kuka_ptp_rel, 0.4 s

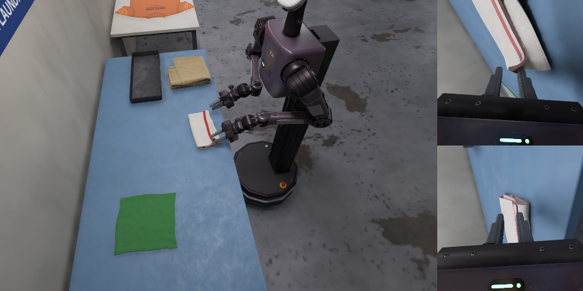R joints -5 39 -74 121 73 -30 -79, 379 -129 58, 89 -2 -46, -46 2 -89, 20. L joints -39 0 -22 120 20 -18 48, 418 108 50, 88 -5 -47, -38 51 -77, 25. Torso joints 757. Base. Camera 576 941 1105, -13 -59 -80, -98 21 0

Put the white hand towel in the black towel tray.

L: PTP_REL {A1 1.51, A2 2.77, A3 -2.72, A4 -0.65, A5 3.46, A6 0.07, A7 -13.49}
